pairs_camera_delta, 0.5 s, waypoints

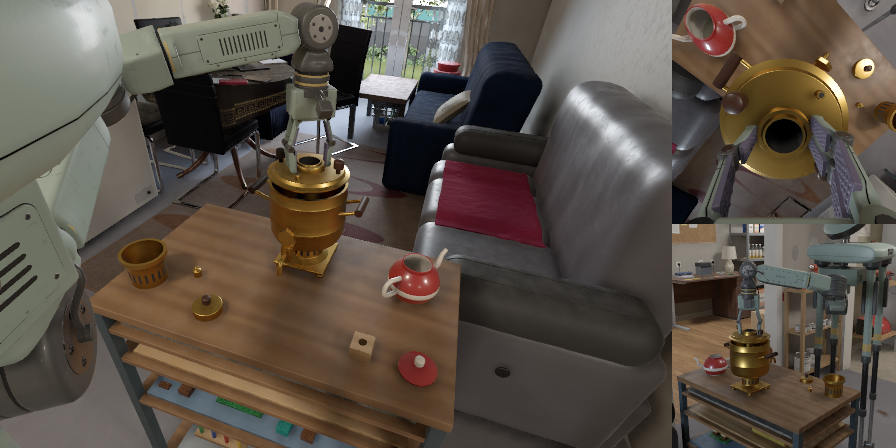R -55 -134 758, -7 83 56, -92 16 -35, 65. Base. Camera 583, 6 -83 -56

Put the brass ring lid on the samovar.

position x=+0 y=+9 z=+6 rotation rx=+0.0 ry=+0.4 rz=+0.3 grip=-13 | base forward=+0 left=+0 turn_left=+0.0
